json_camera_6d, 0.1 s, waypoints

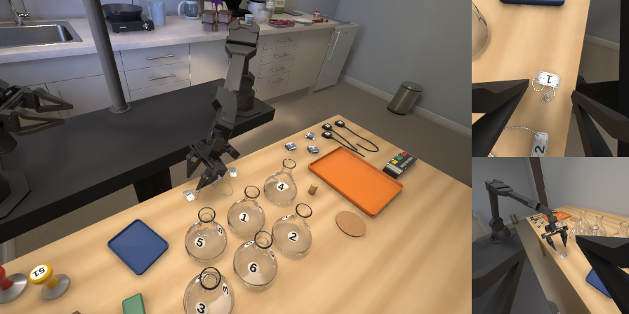R -377 -93 495, 92 8 40, 27 60 -75, 66. L -127 74 706, -46 81 37, -59 -59 56, 56. Camera 591, 9 -74 -67
{"right": {"position": [-0.377, -0.093, 0.495], "rotation": [0.295, -0.795, -0.529, 0.274, 0.601, -0.751], "gripper": 0.066}, "left": {"position": [-0.127, 0.074, 0.706], "rotation": [-0.665, -0.039, -0.746, -0.589, -0.588, 0.555], "gripper": 0.056}}

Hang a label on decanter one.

{"right": {"position": [-0.377, -0.093, 0.496], "rotation": [0.297, -0.793, -0.532, 0.272, 0.604, -0.749], "gripper": 0.066}, "left": {"position": [-0.128, 0.076, 0.706], "rotation": [-0.666, -0.039, -0.745, -0.588, -0.588, 0.556], "gripper": 0.056}}
